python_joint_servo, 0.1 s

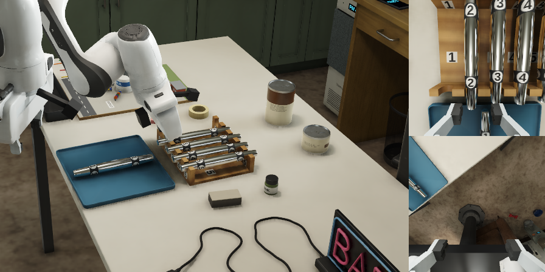R joints 24 10 3 117 -1 53 28, 576 -94 259, 0 0 -100, 0 -100 0, 80. L joints 9 42 -3 100 -19 27 58, 759 287 74, 24 15 -96, 56 -83 1, 39. Camera 1062 -1130 924, -12 85 -51, 98 17 5
right.servo_j([0.423, 0.174, 0.054, 2.041, -0.011, 0.928, 0.483])
right.gripper.move(0.080)
left.servo_j([0.161, 0.742, -0.050, 1.737, -0.334, 0.466, 1.005])
left.gripper.move(0.039)

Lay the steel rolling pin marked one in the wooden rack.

right.servo_j([0.424, 0.173, 0.054, 2.042, -0.012, 0.927, 0.483])
left.servo_j([0.152, 0.674, 0.023, 1.828, -0.264, 0.531, 0.993])
